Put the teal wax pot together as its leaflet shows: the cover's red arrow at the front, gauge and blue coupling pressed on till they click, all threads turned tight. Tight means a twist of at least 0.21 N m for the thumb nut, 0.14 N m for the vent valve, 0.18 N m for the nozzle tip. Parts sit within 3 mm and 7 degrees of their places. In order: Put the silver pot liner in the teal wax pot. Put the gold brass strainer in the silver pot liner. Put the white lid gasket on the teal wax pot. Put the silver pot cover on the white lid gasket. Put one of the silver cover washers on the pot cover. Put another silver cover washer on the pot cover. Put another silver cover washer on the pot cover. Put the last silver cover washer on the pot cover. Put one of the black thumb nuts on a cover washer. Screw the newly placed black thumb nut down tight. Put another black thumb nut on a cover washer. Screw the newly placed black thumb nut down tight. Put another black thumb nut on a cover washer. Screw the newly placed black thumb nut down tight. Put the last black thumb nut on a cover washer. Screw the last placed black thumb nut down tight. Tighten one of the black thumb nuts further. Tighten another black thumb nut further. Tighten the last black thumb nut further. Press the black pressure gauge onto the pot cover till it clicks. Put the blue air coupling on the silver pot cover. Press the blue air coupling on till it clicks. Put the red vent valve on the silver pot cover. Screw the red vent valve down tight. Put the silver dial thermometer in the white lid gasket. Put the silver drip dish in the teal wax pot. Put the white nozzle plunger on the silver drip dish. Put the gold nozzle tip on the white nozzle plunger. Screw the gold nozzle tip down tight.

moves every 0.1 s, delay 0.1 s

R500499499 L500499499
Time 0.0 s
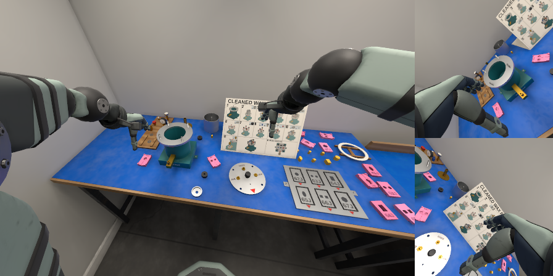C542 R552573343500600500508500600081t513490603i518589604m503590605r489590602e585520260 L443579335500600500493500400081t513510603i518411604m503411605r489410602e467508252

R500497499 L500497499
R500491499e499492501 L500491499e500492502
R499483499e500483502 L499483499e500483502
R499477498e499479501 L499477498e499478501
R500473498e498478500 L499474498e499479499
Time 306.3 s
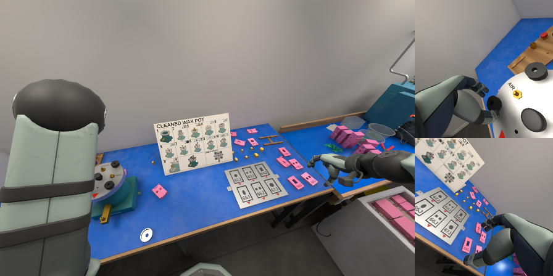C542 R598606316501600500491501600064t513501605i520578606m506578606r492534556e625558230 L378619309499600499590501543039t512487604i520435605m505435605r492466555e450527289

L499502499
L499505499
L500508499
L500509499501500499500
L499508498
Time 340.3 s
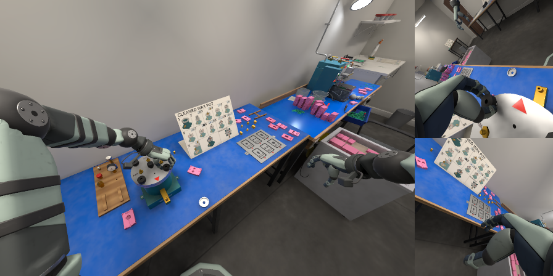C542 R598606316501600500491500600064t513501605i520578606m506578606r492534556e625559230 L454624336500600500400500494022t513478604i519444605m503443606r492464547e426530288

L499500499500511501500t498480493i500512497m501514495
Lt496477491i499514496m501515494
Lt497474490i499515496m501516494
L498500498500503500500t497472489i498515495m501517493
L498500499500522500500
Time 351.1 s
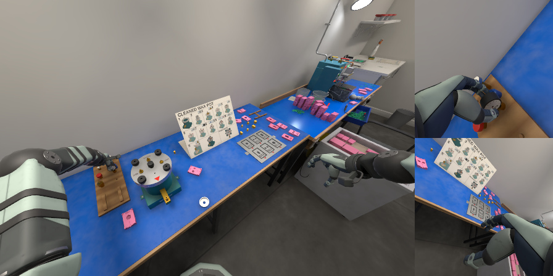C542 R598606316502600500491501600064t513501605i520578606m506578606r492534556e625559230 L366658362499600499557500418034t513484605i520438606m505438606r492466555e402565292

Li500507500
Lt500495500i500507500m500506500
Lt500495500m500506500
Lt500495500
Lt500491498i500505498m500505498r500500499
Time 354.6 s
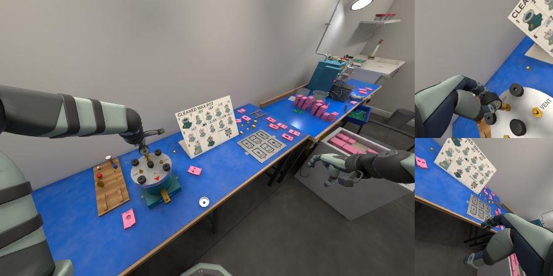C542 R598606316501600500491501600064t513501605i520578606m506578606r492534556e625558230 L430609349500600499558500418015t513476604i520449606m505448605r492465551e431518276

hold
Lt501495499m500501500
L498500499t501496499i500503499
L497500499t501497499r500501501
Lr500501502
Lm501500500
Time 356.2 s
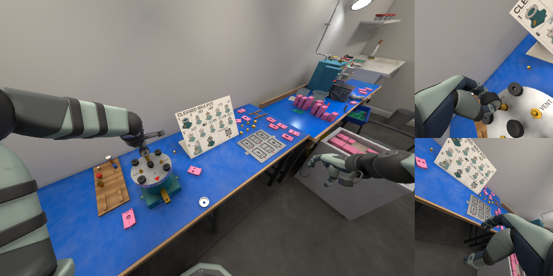C542 R598606316501600500491501600064t513501605i520578606m506578606r492534556e625558230 L430612350501600500561499420014t513475604i520449606m505448605r492465549e430519278

Lt501492498i500506498
Lt501494499i500505499m500502500
Lt501495499i500504499m500501500r500500501
Lt501496499i499503499r500500502
Lt501497499m500501499r500501503
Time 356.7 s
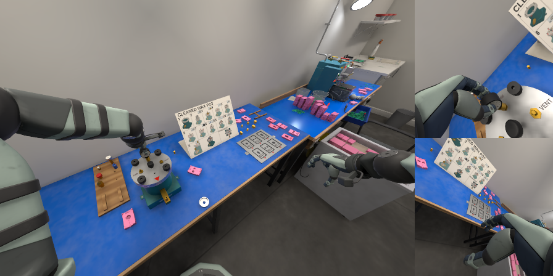C542 R598606316501600500491501600064t513501605i520578606m506578606r492534556e625558230 L430613350501600500561499420015t513476605i520449606m505448606r492465548e430520279

L499501499500499500500r500501503
L500503499t500497500r500501503
L500504499500499501500t501495499
L500504499500499502500t501491498i500504499m500502500
L500503498t501493498m500501500r500499499
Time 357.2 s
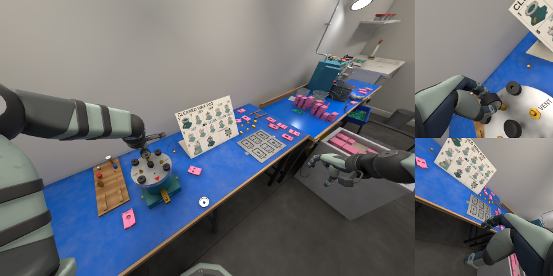C542 R598606316501600500491501600064t513501605i520578606m506578606r492534556e625558230 L430615350500600500562500421015t513476605i520449606m505448605r492466552e431520280

L500502498t501494499r500499498
Lt501496499i499504499
hold
Lt501497499i499503499r500501501
L499503499t501490497i499506498m500504498
L499505498t503479493i498512496m499509496
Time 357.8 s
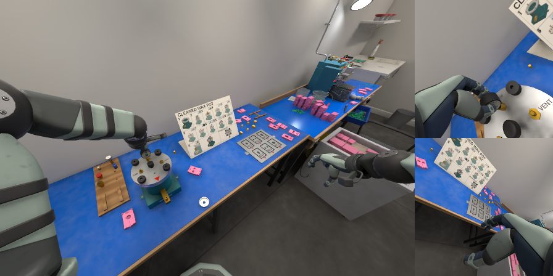C542 R598606316501600500491501600064t513501605i520578606m506578606r492534556e625558230 L430615350499600500562501422015t513476604i520449606m505447605r492465551e432521280

L499507498t504468486i497517493m499514493r500499498
L499508498t505468485i497518493r500500498
L499509499m500514494
L499511499t505469485r500499498
L498512498i496518492r500499498
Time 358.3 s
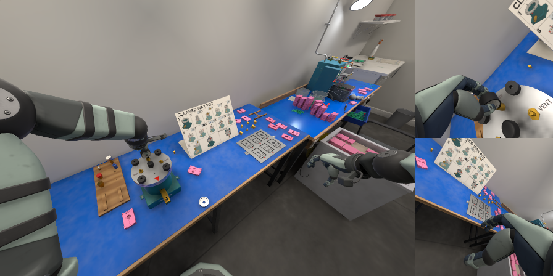C542 R598606316501600500491500600064t513501605i520578606m506578606r492534556e624558231 L430616351499600501562502422012t513473604i521450606m505448604r492466550e432521282

Lt504469485i496517492m498514493
hold
hold
hold
L499507498
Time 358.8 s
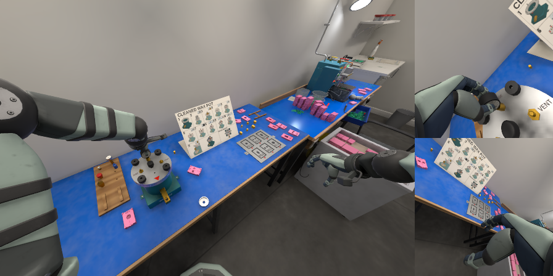C542 R598606317501600500491500600064t513501605i520578606m506578606r492534556e624558231 L429616351499600501562502422012t512474604i520450605m504449604r492465548e432522282

L499503498i497517493r500499499
L499500498
L499497498
hold
hold
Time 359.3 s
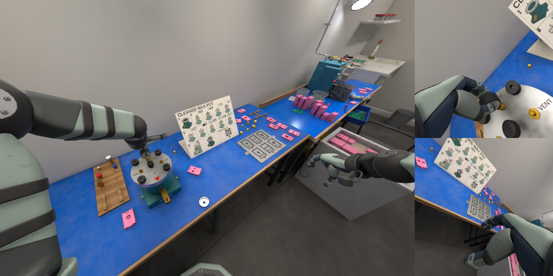C542 R598606316501600499491501600064t513501605i520578606m506578606r492534556e625558230 L430615350499600500562500422012t512474604i521450605m504449604r492464547e432521280

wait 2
Lt502483494i498509497m501508497
Lt499500500i500501500m500501500
Lt500501500i500499500m500499500
hold
Lt500500499i500499499m499499499
Lt500501500
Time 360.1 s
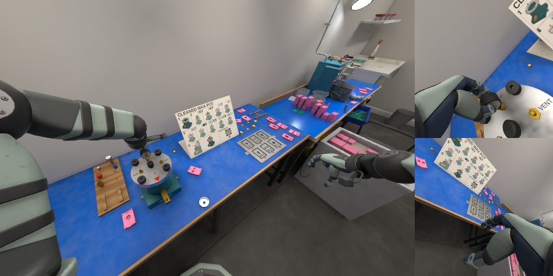C542 R598606316501600500491501600064t513501605i520578606m506578606r492534556e625559230 L430615350499600500562501422016t512476604i521448606m504446605r492464547e432521280

Lt500505500i500495500m499495500
Lt500508500i500490500m501490500r500501504
Li499491500r500503505
Lt500504500i499495500m502495500r500502506
Lm501500500r500501505
hold
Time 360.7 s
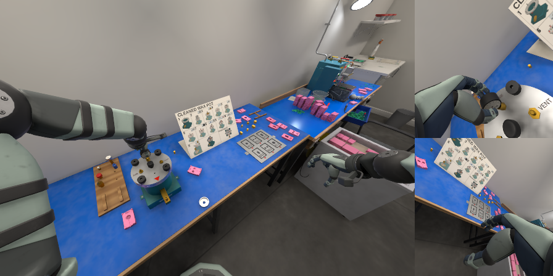C542 R598606316501600500491501600064t513501605i520578606m506578606r492534556e625558230 L430615350499600500562501422033t512483604i520438605m504437605r492466551e432521280

Lr500500502
Lr500500501
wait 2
L499495499t500501500i500498500m501498500
L498489499
L496482498500499500500
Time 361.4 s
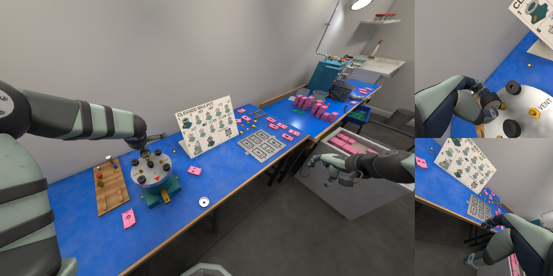C542 R598606316501600500491501600064t513501605i520578606m506578606r492534556e625558230 L430614350499600500562500422033t512484604i520438605m505438605r492466555e432520280

L493478496500497500500
L484480492500492500500
L475486489500488500500
L468494487500485500500
L464499486500482500500
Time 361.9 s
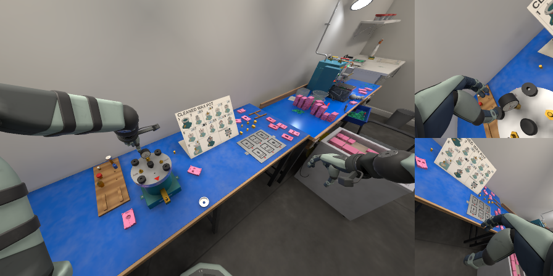C542 R598606316501600500491500600064t513501605i520578606m506578606r492534556e625558230 L423605347499600500570501429036t512484604i520436605m506436605r492466555e431516274

L463501485500481500500
L462501484500481500500
L462500484500481500500
L462500484501481500500
L463501484500482500500e487506503
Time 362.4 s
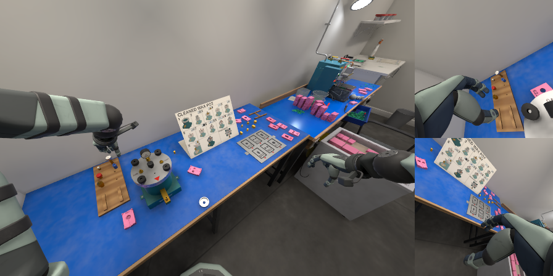C542 R598606316501600500491501600064t513501605i520578606m506578606r492534556e625558230 L403605339499600500591500458036t512484604i520436605m506436605r492466555e426517273

L463501485500482500500
L463502485500482500500
L463501484500481500500
L463500484500481500500
L464501484500482500500
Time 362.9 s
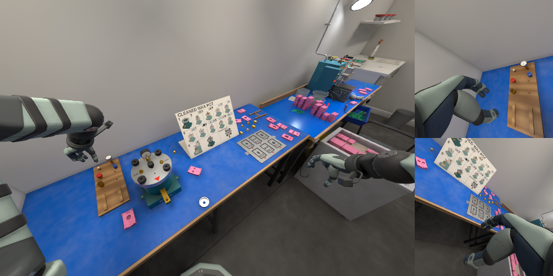C542 R598606316501600500491501600064t513501605i520578606m506578606r492534556e625559230 L383605331500600500600500492036t512484604i520436605m506436605r492466555e419521273

L465501485500483500500
L468501486500484500500
L476501489500487501500
L485500493500492501500
L493500496500496500500
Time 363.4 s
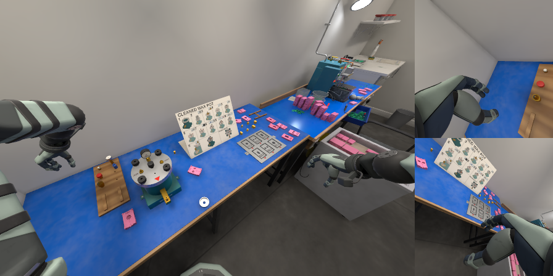C542 R598606316502600500491501600064t513501605i520578606m506578606r492534556e625559230 L366606324500600500597500523036t512484604i520436605m506436605r492466555e415525276

L498499498
hold
hold
hold
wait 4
B500503496
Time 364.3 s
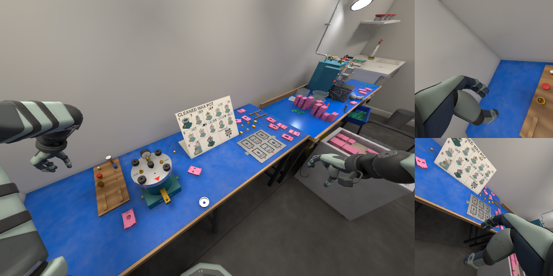C542 R598606316501600500491501600064t513501605i520578606m506578606r492534556e625559230 L364606323500600500596500527036t512484604i520436605m506436605r492466555e414526277

B499510484
B497521467
B497531452
B497538441
B497541436
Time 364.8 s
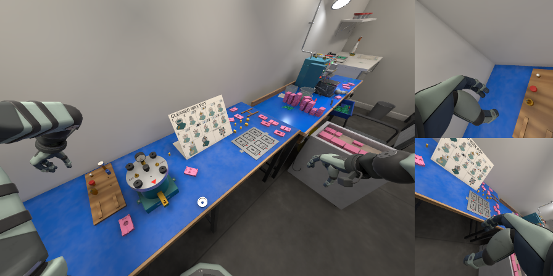C542 R598607316501600499491501600064t513501605i520578606m506578606r492534556e623558230 L363605323499600500596501527036t512484604i520436605m506436605r492466555e412526277

B496541435
B497538440
B497531451
B498523464
B499512480
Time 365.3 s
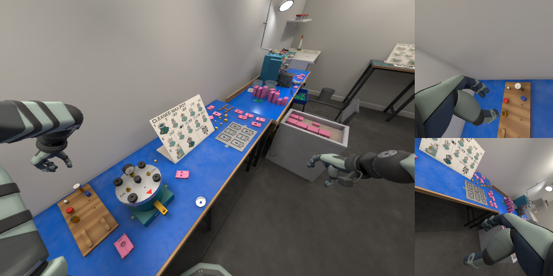C542 R599606316502600500491500600064t513501605i520578606m506578606r492534556e626559230 L364606323500600500596500527036t512484604i520436605m506436605r492466555e415526277

hold
L504498499
hold
hold
hold
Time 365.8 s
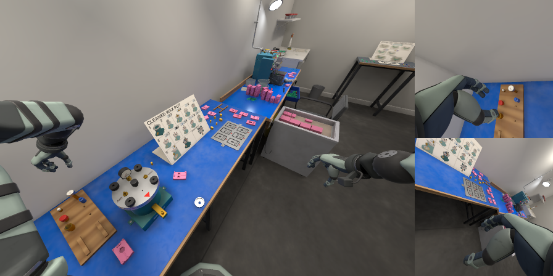C542 R598607316501600500491501600064t513501605i520578606m506578606r492534556e625559230 L364606323499600500596501527036t512484604i520436605m506436605r492466555e414526277

hold
hold
hold
hold
L498506498500498500500
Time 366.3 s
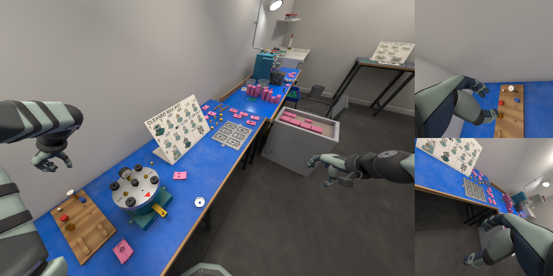C542 R598606316502600500491501600064t513501605i520578606m506578606r492534556e625559230 L364606323500600500596500527036t512484604i520436605m506436605r492466555e414526277

L494515498500495500500
L489527497500491500500
L486537497500488500500
L484543496500486500500
L484545496500485500500
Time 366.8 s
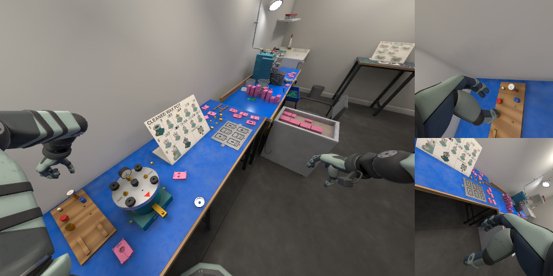C542 R598606316501600500491500600064t513501605i520578606m506578606r492534556e625559230 L360617322500600500592501539036t512484604i520436605m506436605r492466555e411534283

L484545496501485500500
L484544495501485500500
L485544495500485500500
L486543496500487500500
L490540497501490500500
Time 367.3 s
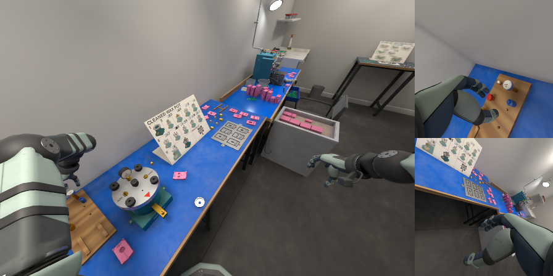C542 R598606316502600500491500600064t513501605i520578606m506578606r492534556e625559230 L351642321500600499577501563036t512484604i520436605m506436605r492466555e407558294

L493534497501494500500
L497523497500497500500
L499514498
L501506499
hold
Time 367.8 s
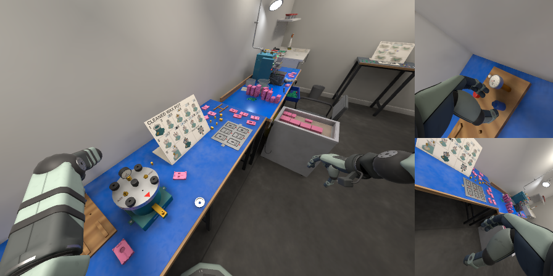C542 R598606316502600500491501600064t513501605i520578606m506578606r492534556e625559230 L348659320500600499570501571036t512484604i520436605m506436605r492466555e408576297

hold
hold
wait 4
L501502499
L501506500500501500500
L501511500
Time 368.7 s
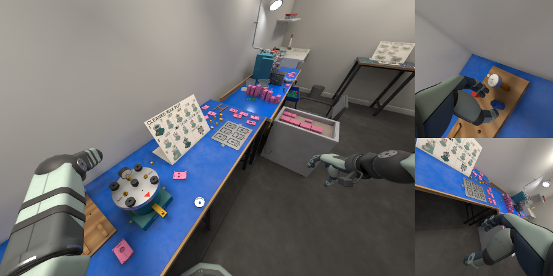C542 R598606316502600500491501600064t513501605i520578606m506578606r492534556e625559230 L348660320500600499570501571036t512484604i520436605m506436605r492466555e407576297

L501514499
L500512499
L500507499
hold
L501500498
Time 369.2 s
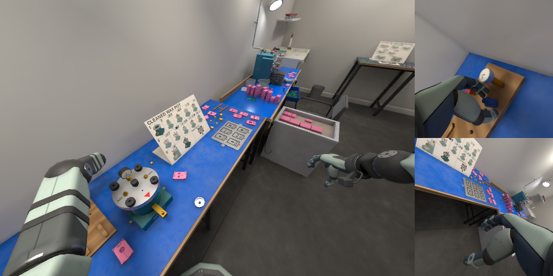C542 R598606316502600500491501600064t513501605i520578606m506578606r492534556e625559230 L348666320500600499571501570036t512484604i520436605m506436605r492466555e408581297

hold
hold
Lt501498500i500502500m500501500
Lt501495500i500506500m500504500
hold
Lt500496500i500506500m500504500
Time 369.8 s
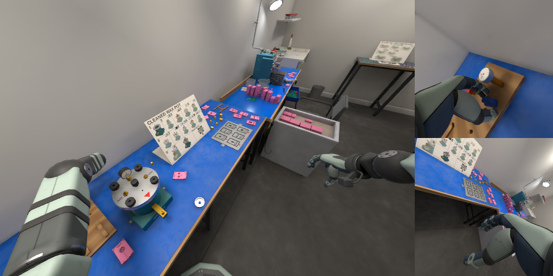C542 R598606316501600500491501600064t513501605i520578606m506578606r492534556e625559230 L349666320500600499571501570030t513482604i520439606m506438605r492466555e408581297

Lt500497500i500506500m500504500
Lt500497500i500506500m500504500
Lt500497500i500506500m500504500
Lt500496500i500506499m500504500
Li500506499m500504500
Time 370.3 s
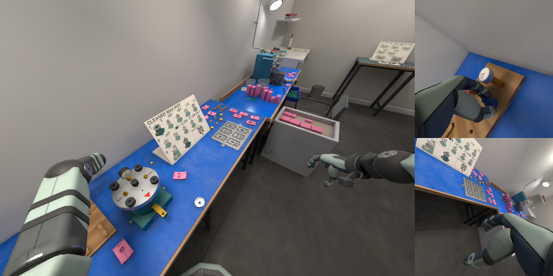C542 R598606316502600500491501600064t513501605i520578606m506578606r492534556e625559230 L349666320500600499571501570019t513477604i520448606m506444605r492466555e408581297

Lt500496500i500506500m500504500
Lt500501500i499500500m500504500
Lm500504500
L500500499m500502500
Lt500492499i499505499
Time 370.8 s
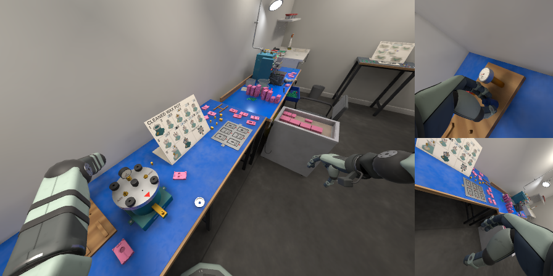C542 R598606316502600500491501600064t513501605i520578606m506578606r492534556e625559230 L348666320500600499571501570015t513478605i520450605m506449605r492466555e408581297

Lt501487497i499508499m499502499r500500498
Lt501491498i500506499m499501499
Lt501491497i499506498m500502498r500500498
Lt501490497m500503498r500500498
L500499499t501489497i499506497m500504498r500500498
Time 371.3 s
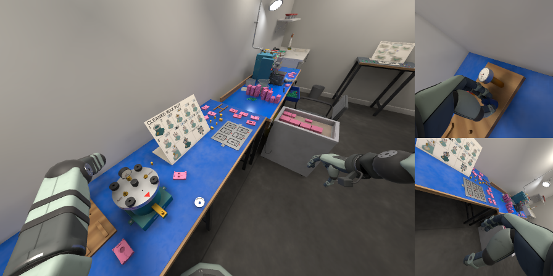C542 R598606316501600500491501600064t513501605i520578606m506578606r492534556e625559230 L348666320500600499571501570012t512475604i520452606m505449605r492466553e408582297

L500495499i499507498r500500498
L501491499r500500498
L501483498r500500498
L501475498
L504467500500502500500t502490498m500504499r500500498
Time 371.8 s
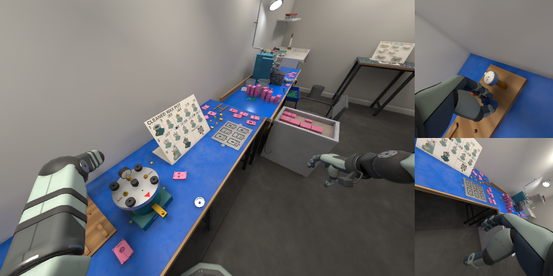C542 R598606316502600500491501600064t513501605i520578606m506578606r492534556e625559230 L349661320500600499571501570012t512475604i521452606m505449605r492466550e408578297

L510463501500505500500
L521463503500510500500
L531465505500514500500t502488497i498507497r500499499
L538467507500517501500t503487496i498508497m500505498
L541470508500518501500t503486495i498509496m500506497r500499499
